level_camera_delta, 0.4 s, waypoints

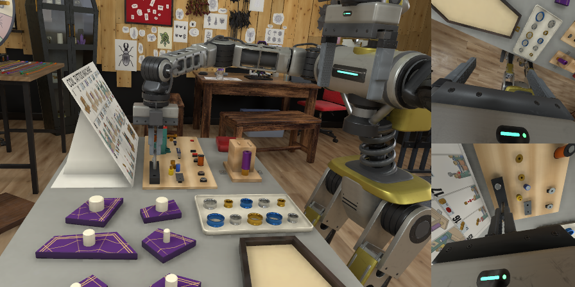R -138 304 870, 0 100 0, 99 0 17, 6. L 217 64 564, 0 100 0, -35 0 94, 110. Base. Camera 383, 2 30 95, 100 -7 0

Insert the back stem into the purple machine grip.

R567457509500500500494 L500500500 B500500500
